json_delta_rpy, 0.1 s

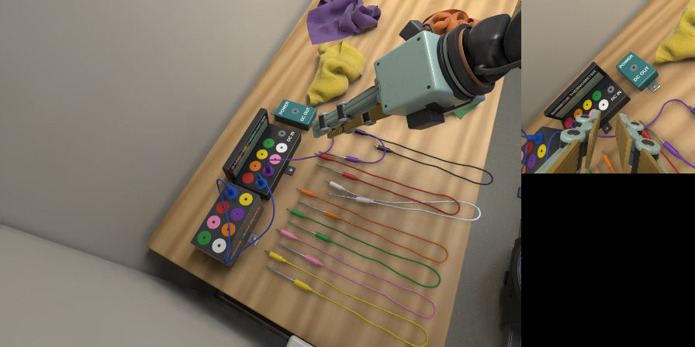R 932 210 148, 64 5 -77, -58 -61 -53, 25. Base. Camera 826 555 615, 34 -36 -87, -87 -47 -14

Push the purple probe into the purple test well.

{"arm": {"position": {"x": -18.6, "y": -8.2, "z": 0.0}, "rotation": {"roll": -5.9, "pitch": -3.2, "yaw": 3.5}}}
